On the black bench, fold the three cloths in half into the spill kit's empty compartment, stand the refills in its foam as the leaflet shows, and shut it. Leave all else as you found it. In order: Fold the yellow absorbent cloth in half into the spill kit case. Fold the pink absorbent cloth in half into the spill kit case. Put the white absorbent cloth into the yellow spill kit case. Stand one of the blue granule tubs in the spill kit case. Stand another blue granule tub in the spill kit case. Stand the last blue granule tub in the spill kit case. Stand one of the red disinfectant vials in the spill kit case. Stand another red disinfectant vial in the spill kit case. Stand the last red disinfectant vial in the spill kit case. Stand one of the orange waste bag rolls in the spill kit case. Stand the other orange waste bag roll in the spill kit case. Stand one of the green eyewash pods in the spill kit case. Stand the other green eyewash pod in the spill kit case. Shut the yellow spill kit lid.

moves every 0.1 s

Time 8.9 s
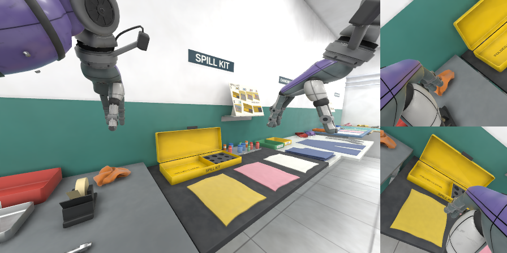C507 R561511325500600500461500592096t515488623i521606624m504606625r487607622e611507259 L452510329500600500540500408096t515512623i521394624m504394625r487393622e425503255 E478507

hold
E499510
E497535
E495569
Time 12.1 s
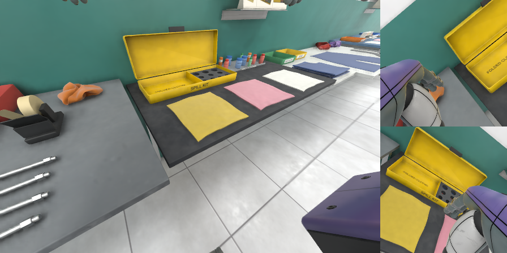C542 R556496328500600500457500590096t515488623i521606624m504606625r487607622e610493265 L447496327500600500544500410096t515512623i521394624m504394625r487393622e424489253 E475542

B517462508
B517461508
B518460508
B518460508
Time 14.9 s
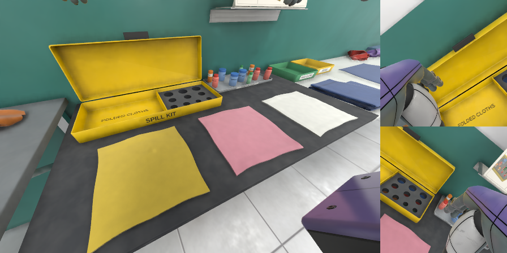C543 R556496328500600500457500590096t515488623i521606624m504606625r487607622e610493265 L447496327500600500544500410096t515512623i521394624m504394625r487393622e423489252 E475542

hold
hold
E501500
E517497
E544493
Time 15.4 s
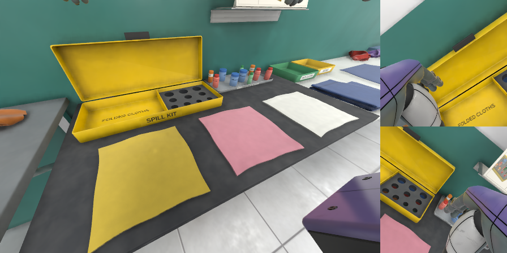C542 R558496327500600500458500591096t515488623i521606624m504606625r487607622e610493263 L449496328500600500542500409096t515512623i521394624m504394625r487393622e424489253 E476542

E573488
E588486
E582487
E554491
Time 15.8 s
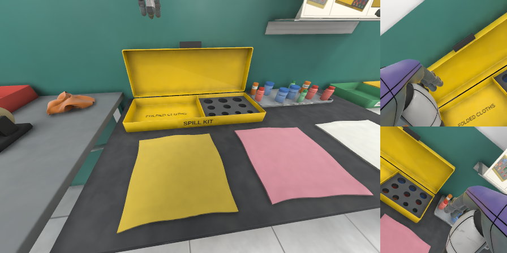C539 R587497303500600500489500599096t515488623i521606624m504606625r487607622e616494226 L484497339500600500511500401096t515512623i521394624m504394625r487393622e436490276 E494539

hold
hold
hold
hold
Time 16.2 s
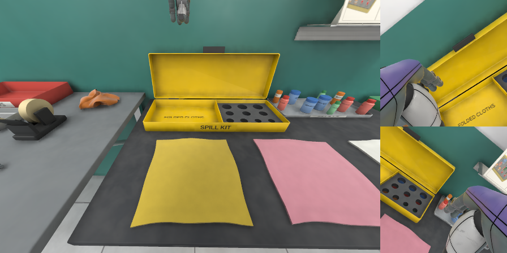C538 R594498295500600500499500600096t515488623i521606624m504606625r487607622e615494215 L494497340500600500502500400096t515512623i521394624m504394625r487393622e441490282 E500538

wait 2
R500499500 L500499500
R500495499e500496500 L500495499e500495498
R500487498e501489499 L500487498e500486496
R500480498501500500500e500481498 L500478498e501478495
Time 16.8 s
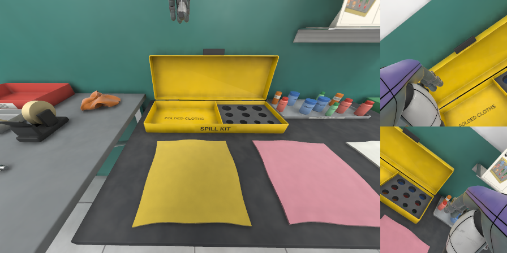C538 R594497295500600500499500600096t515488623i521606624m504606625r487607622e615495215 L494497340500600500502500400096t515512623i521394624m504394625r487393622e441491281 E500538

R500475499e498475498 L500474499501500500500e504475494
R500473500e496473499 L500473500e506475494
R500477501e497476499 L500478501e505478495
R500480501e499479499 L500480501e503480496
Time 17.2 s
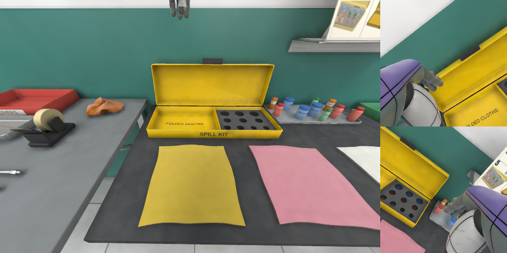C538 R594495297500600501498499600096t515488623i521606624m504606625r487607622e614494217 L494495342500600501502501400096t515512623i521394624m504394625r487393622e443489281 E500538

R500481500e500480499 L500482501e502481497
R500482500e499479499 L500482501e502481497
R500484501e500480499 L500484501499500500500e502482498
R500489502499500500500e501485500 L500490501e499485499
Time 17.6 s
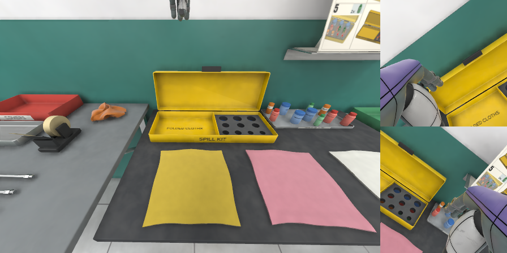C538 R594496299500600501499499600096t515488623i521606624m504606625r487607622e614492218 L494495344500600500502500400096t515512623i521394624m504394625r487393622e444489282 E500538

R500497502
hold
hold
L500498500
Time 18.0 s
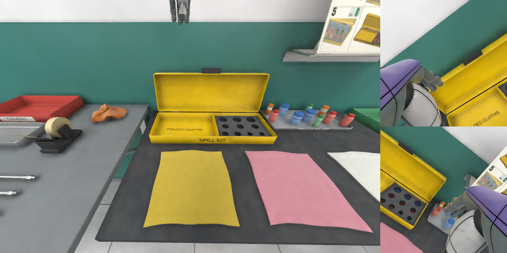C538 R594497300500600500499500600096t515488623i521606624m504606625r487607622e614493219 L494497345500600500502500400096t515512623i521394624m504394625r487393622e444489282 E500538

L500499500
hold
R502502500500501501500
R506506499500503501500
R510512498499505502500
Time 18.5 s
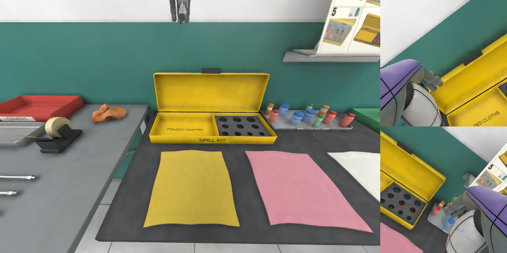C538 R595498300499600500501500600096t515488623i521606624m504606625r487607622e615494218 L494497345500600500502500400096t515512623i521394624m504394625r487393622e444489282 E500538

R514517498498506504500e507512496
R516523499498507505500e508515495
R517529499497509506500e510520495
R516535500496510507500e511524496
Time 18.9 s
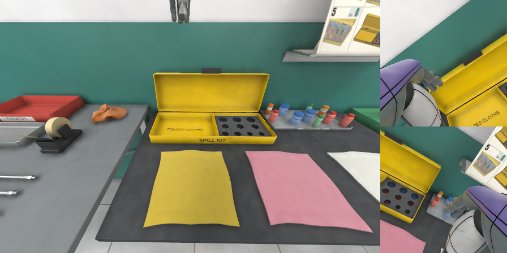C538 R601508299492600497511504599096t515488623i521606624m504606625r487607622e619501216 L494497345500600500502500400096t515512623i521394624m504394625r487393622e444489282 E500538

R514540502496510507500e512528500
R509545504495510507500e512532503
R502548506495509507500e511535507
R494551509494507507500e509534510
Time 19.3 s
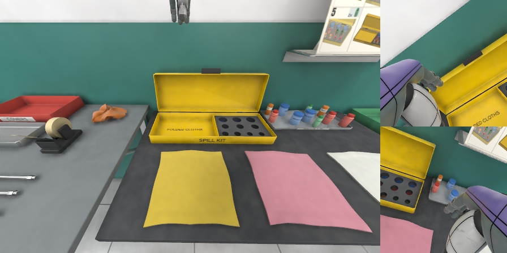C538 R604528300480598492525513596096t515488623i521606624m504606625r487607622e624515218 L494497345500600500502500400096t515512623i521394624m504394625r487393622e444489282 E500538

R485551513494505507500e507534516
R475552515494504506500e506536521
R465549517495502505500
R456544518496499503500e499532532 Le500500500
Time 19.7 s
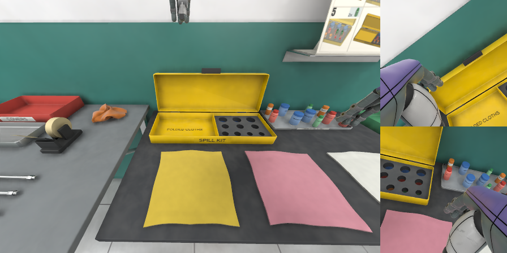C538 R594549306470594486529523593096t515488623i521606624m504606625r487607622e626530227 L494497345500600500502500400096t515512623i521394624m504394625r487393622e444489282 E500538

R448539517497497502500e496526537
R442531516499496500500e492521540
R438528513500495498500e490516541
R439521509502493496500e487508541
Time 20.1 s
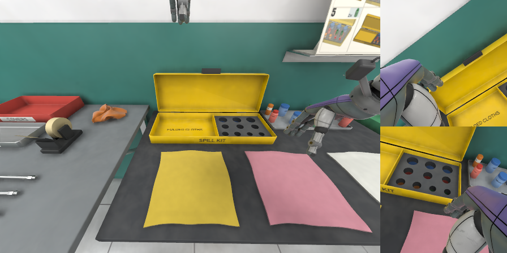C538 R570564312471594481524526594096t515488623i521606624m504606625r487607622e622540244 L494497345500600500502500400096t515512623i521394624m504394625r487393622e444489282 E500538

R440516505503492495500e484503542
R443513501504492495500e482497539
R447511497505492494500e480492537
R452509494506492494500e482488532
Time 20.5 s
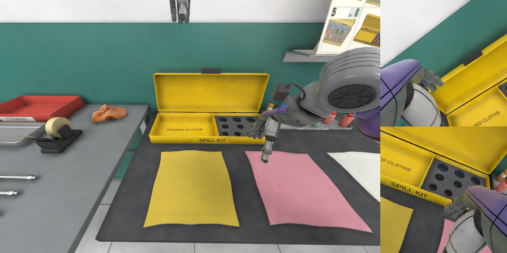C538 R545570313482597484514519597096t515488623i521606624m504606625r487607622e615539261 L494497345500600500502500400096t515512623i521394624m504394625r487393622e444489282 E500538

R458507492507492494500e481486529
R465506491507493494500e481483525
R472505490506494494500e481485522
R477505491506494494500e484484518
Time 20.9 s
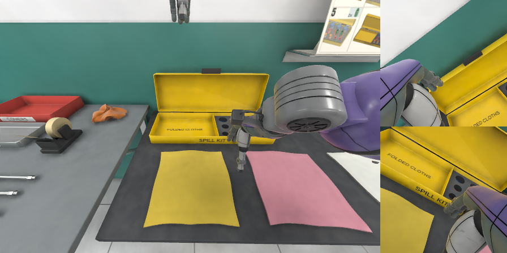C538 R530573310492599493505508600096t515488623i521606624m504606625r487607622e606533272 L494497345500600500502500400096t515512623i521394624m504394625r487393622e444489282 E500538

R483504492505495495500e486486514
R487503493504496496500e488488511
R491503495503497497500e490490508
R494502497502498498500e494492505
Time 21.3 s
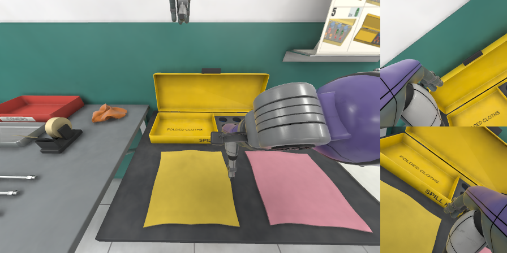C538 R525574307499600498499502600096t515488623i521606624m504606625r487607622e601527277 L494497345500600500502500400096t515512623i521394624m504394625r487393622e444489282 E500538

R497501498501499499500e497495503
hold
hold
Rt500501500i500499500m500499500r500499500 L495519491t500499500i500501500m500501500r500501500
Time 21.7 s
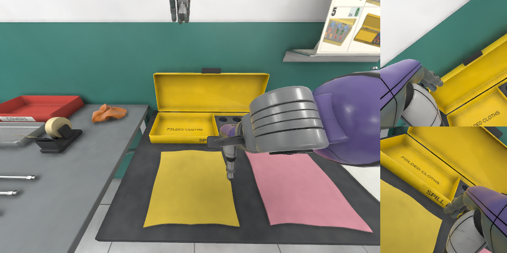C538 R524575306500600500498500600096t515488623i521606624m504606625r487607622e600526278 L494497345500600500502500400096t515512623i521394624m504394625r487393622e444489282 E500538

Rt500506501i500494501m500493500r500493500 L490538481t500494501i500506501m500507500r500507500
Rt500511501i500489501m500488500r500488500 L487545478t500489501i500511501m500512500r500512500
Rt500514501i500486501m500488500r500488500 L488545477t500486501i500514501m500512500r500512500
Rt500506500i500495500m500495500r500495500 L489546476t500495501i500502500m500501500r500506500
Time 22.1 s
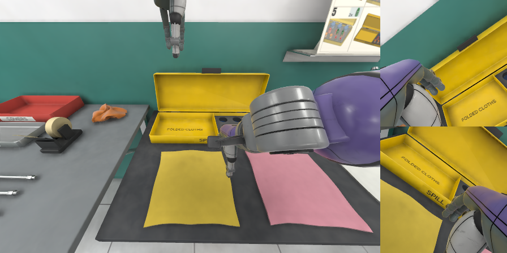C538 R524575306500600500498500600080t515499624i521593626m504595625r488595622e600526278 L490514336500600501502501400080t515501624i521407626m504405625r488405622e427498283 E500538

Rt500505500i500496500m500495500r500495500 L489545477t500480500i500510501m500505500r500505500
Rt500505500m500498500 L488545477t500497500i500503500m500505500
Rt500515500i500492500m500495500 L488546477t500488500i500507500m500505500
Rt500503500i500499500m500499500 L488545478t500507499i500498499
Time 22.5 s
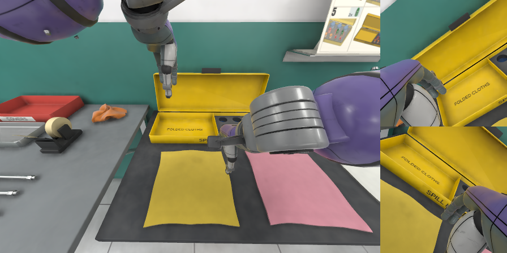C538 R524575306500600500498500600066t515508625i521588626m504590625r488590622e600526278 L485534326500600501502501400063t515490625i521413626m504410625r488410622e415508282 E500538

Rt500496500m500499500 L488545478
L488546477
L489544478
L489544478e484518493
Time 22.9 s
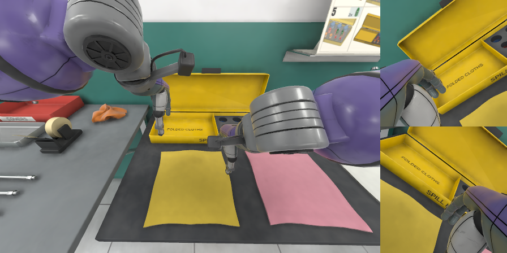C538 R524575306500600500498500600070t515505625i521589626m504589625r488590622e600526278 L480553316500600500502500400070t515496624i521411625m504410625r488410622e406518280 E500538

L489544478
L488545477
L489541479
L493527486
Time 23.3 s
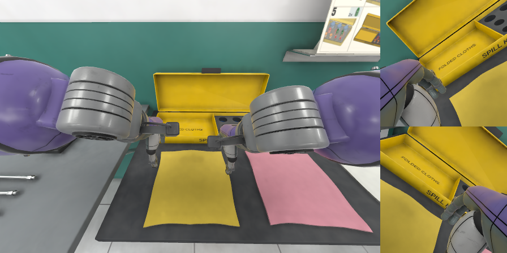C538 R524574306500600500498500600070t515505625i521589626m504589625r488590622e600526278 L475572307500600500502500400070t515496624i521411625m504410625r488410622e400527277 E500538

hold
hold
hold
R499514499t500502500i500498500m500497500r500497500 L502514499t500496500i500503500m500503500r500503500
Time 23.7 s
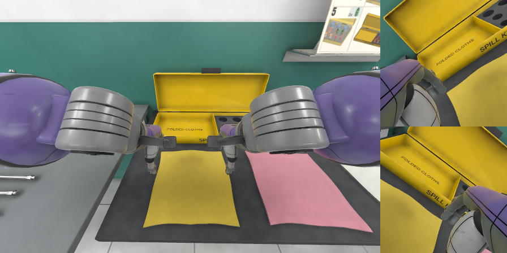C538 R524575306500600500498500600070t515505625i521589626m504589625r488590622e600526278 L475574305500600500502500400070t515496624i521411625m504410625r488410622e399528276 E500538

R498529498501500500500t500504500i500496500m500495500r500495500 L504529499501500500500t500494500i500505500m500505500r500505500
R497535498t500504500i500496500m500495500r500495500 L505535499i500505500m500505500r500505500
R497535498t500500499i500501500m500499500 L505536498501500500500t500495500m500501500r500504500
R497534498501500500500t500510500i500495500m500497500 L505535497t500487500i500507500m500504500r500502500e505519504
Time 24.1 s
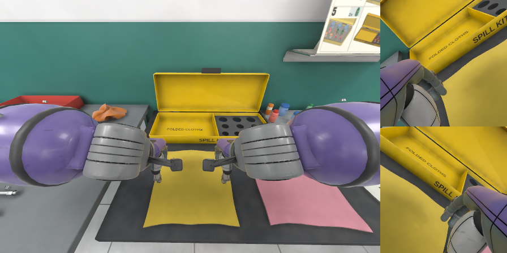C538 R523588306500600501498499600062t515508624i521586626m504585625r488585622e599534280 L477588305500600501502501400059t515490624i521416625m504415625r488415622e401536279 E500538

R497534498t500502500i500498500m500499500r500499500 L504534497t500497500i500502500m500501500e505518503
R498524499t500508500i500496500m500497500 L502524499t500504500i500499500m500501500e504511502
R500513499t500497500i500501500m499500500 L501513500t500507500e502506501
R500508499m500501500 L500507500e500506499
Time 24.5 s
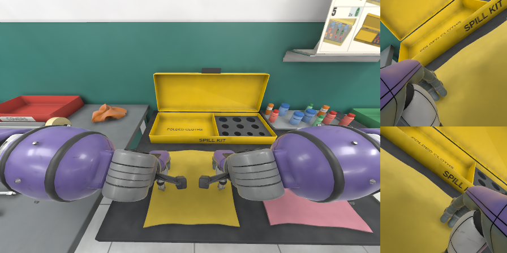C538 R522598305500600501498499600054t515514624i521582626m504583625r488584622e597540280 L478598304500600501502501400057t515489624i521417625m504417625r488416622e403541280 E500538

R500507500i500501500m500501500 L500507500t500501500e499506499
R500504500 Le500503500
R500501500
hold
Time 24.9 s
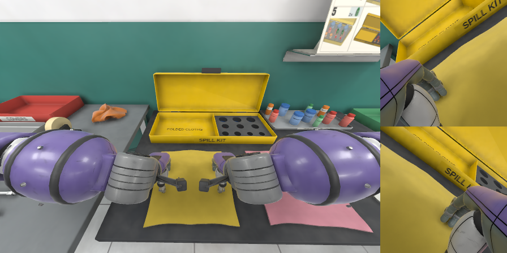C538 R522600305500600501498499600058t515510624i521584626m504583625r488584622e597541280 L478600304500600501502501400058t515490624i521417625m504417625r488416622e403543279 E500538

hold
R500502500 L500502500
R500503500 L500503500
hold
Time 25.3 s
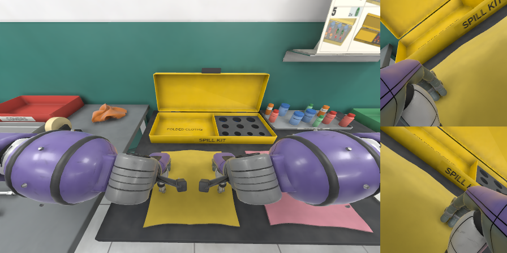C538 R522601305500600501498499600059t515510624i521583626m504583625r488584622e597541280 L478601304500600501502501400058t515490624i521417625m504417625r488416622e403543279 E500538

R500501500
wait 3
R500501500 L500501500
R500502500t500502500i500498500m500498500r500498500 L500502500t500498500i500502500m500502500r500502500
Rt500508500i500496500r500494500 Lt500493500i500504500r500506500
Rt501517498i500492499m500495499 Lt501486499i500507500m500504499
Rt501523497i500488499m500493499 Lt501481498i500509499m500506499r500504500
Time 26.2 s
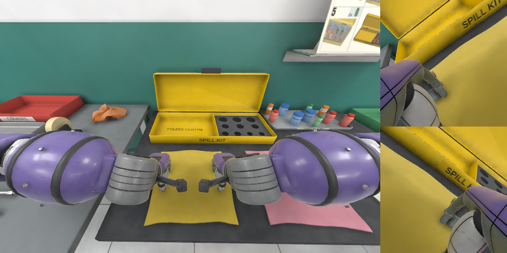C538 R522601305500600501498499600046t515519624i521578625m504581625r488579622e597542281 L478601304500600501502501400048t515483624i521421625m504419625r488421622e403543280 E500538

Rt501522496i500488499m500492499r500496500 Lt501481497i500510499m500507499r500504500
Rt501511498m500493499r500494500 Lt501488498i500508499m500507500r500506500
Rt500502500m500494500r500492500 Lt500497500r500507500
Rt500497501r500495500 Lt500502501i500502500r500504500
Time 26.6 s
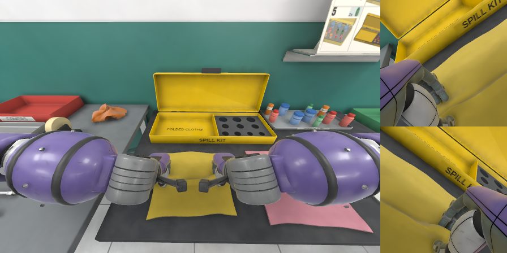C538 R522601305500600502498498600023t516533622i521570625m504573624r488571622e597542280 L478601305500600502502502400028t516470622i521429624m504425625r488429622e403543279 E500538

Rt499491502i500502500m500500501r500501500 Lt499507501i500498500m500501500r500499500
Rt499486503i500506501m500504501r500506500 Lt499512502i500495501m500498501r500494500
Rt499485502i500507500r500507500 Lt499512502i500494501r500494500
Rt499487501i500507500m500505500 Lt500511501i500494501m500497500r500496500
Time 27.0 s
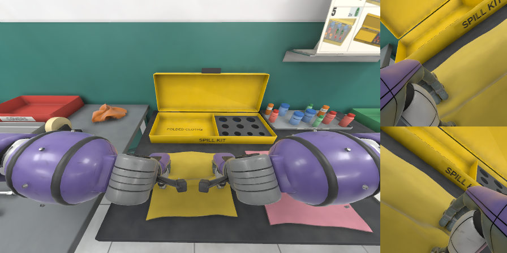C538 R522601305500600502498498600035t515524624i521574625m504574625r488576622e597542281 L478601304500600502502502400037t515477624i521426625m504424625r488424622e403543280 E500538

Rt500488501 Lt500510500
Rt500489501i500504501m500504501 Lt500509500i500496500
Rt500490501 Lt500508500
Rt500501500i500499500m500501500r500496500 Lt500498500i500501500m500500501r500505500
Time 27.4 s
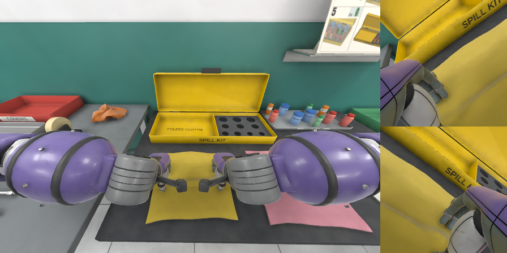C538 R522601305500600501498499600047t515517624i521579626m504578625r488578622e597542281 L478601304500600501502501400047t515485624i521423625m504423625r488423622e403543280 E500538

Rt500509499i500495500m500498500r500495500 Lt500489499i500506499m500502500r500506500
Rt501517497i500491499m500496499 Lt501479497i500512498m500505499
Rt502523495i500488498m500494499 Lt502474494i500515497m500507498
Rt502524493i499486497m500491498r500497500 Lt502478493i499513497m500509498r500503500
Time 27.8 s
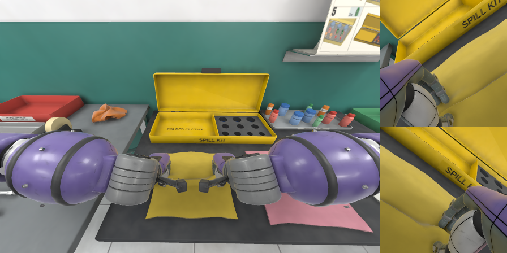C538 R522601305500600501498499600021t516536621i521569624m504574624r488573622e597542280 L478601304500600501502501400015t516462620i521436623m504428624r488428622e403543279 E500538

Rt501511497i499492498m500493499r500496500 Lt501491498i500506499m500507499r500505500
Rt500501501i500497500r500496500 Lt500501502i500502501r500505500
Rt499493503i500501501m500499501r500498500 Lt499507503i500498501m500500501r500502500
Rt498486504i500504501m500501501r500501500 Lt498514505i500494502m500497502r500497500
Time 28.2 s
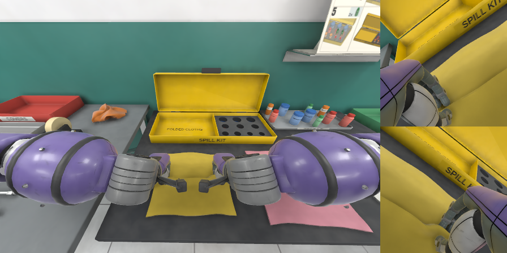C538 R522601305500600501498499600014t516539621i520565624m504569624r488569622e597542280 L478601304500600501502501400011t516461621i521438623m504432624r488433622e403543279 E500538

Rt498483504i500506502m500502502r500503500 Lt498518504i500491502m500496502r500495500
Rt499486503i501507502m500502501 Lt499515503i500491502
Rt500489502i501506501m500502501 Lt500512501i500492501m500496501
Rt500491501m500503500 Lt500509501i501494501
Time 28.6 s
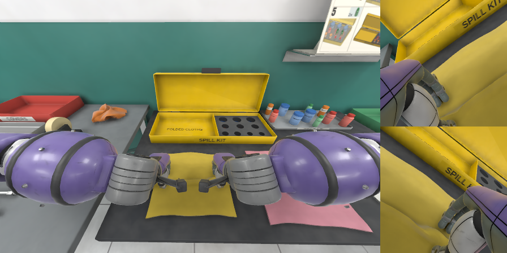C538 R522601305500600502498498600030t515526624i521571625m504570625r488572622e597542281 L478601304500600502502502400032t515476624i521429625m504430625r488428622e403543279 E500538

Rt500491501i500504501m500503501 Lt500508501m500497501
Rt500494501i500501501m500501501r500498500 Lt500502500i501500500m500500501r500502500
Rt500502500i500498500r500495500 Lt500493499i500504499m500501500r500506500
Rt501510498i500495498m500498499r500494500 Lt501485497i499508498m500504499
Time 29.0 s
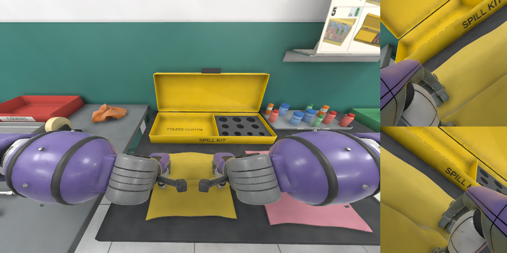C538 R522601305500600501498499600032t515524624i521571626m504571626r488568622e597542281 L478601304500600502502502400031t515476624i521430625m504429625r488432622e403543280 E500538

Rt501513497i500493498m500497499 Lt502478495i499511498m500506498
Rt501513497i499493499m500496499 Lt502478493i499512497m500507498r500502500
Rt501516495i499491498m500494498 Lt502484494i500510497m500507498r500503500
Rt502519493i499488497m500492498r500498500 Lt501493498i500507498r500504500
